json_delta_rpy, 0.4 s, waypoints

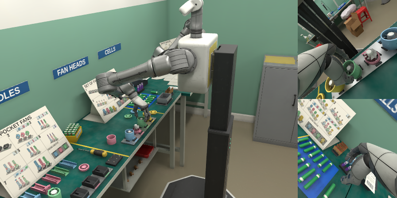R 573 -500 168, 0 0 -100, 96 26 1, 56, tips 13 15 134, 25 87 136, 7 87 136, -11 43 71. L 391 31 64, 0 -2 -100, 99 -11 0, 47, tips 13 -18 134, 26 -82 135, 7 -81 135, -11 -47 60. Base. Camera -268 1404 863, 37 -84 -40, -92 -39 -4

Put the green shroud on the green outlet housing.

{"right": {"position": {"x": 0.0, "y": 0.3, "z": 0.2}, "thumb": {"thumb_x": 0.2, "thumb_y": -0.4, "thumb_z": 0.1}, "index": {"index_x": 0.0, "index_y": -0.2, "index_z": 0.0}, "middle": {"middle_x": 0.0, "middle_y": -0.5, "middle_z": 0.0}, "ring": {"ring_x": 0.0, "ring_y": 0.4, "ring_z": -0.5}}, "left": {"position": {"x": -1.4, "y": 0.9, "z": -1.9}, "rotation": {"roll": 0.8, "pitch": -0.2, "yaw": -52.5}, "grip": 0.31, "thumb": {"thumb_x": 1.0, "thumb_y": -14.9, "thumb_z": -3.0}, "index": {"index_x": -0.9, "index_y": 8.0, "index_z": -1.0}, "middle": {"middle_x": 0.0, "middle_y": 6.2, "middle_z": -2.0}, "ring": {"ring_x": 0.0, "ring_y": 0.6, "ring_z": 0.4}}}
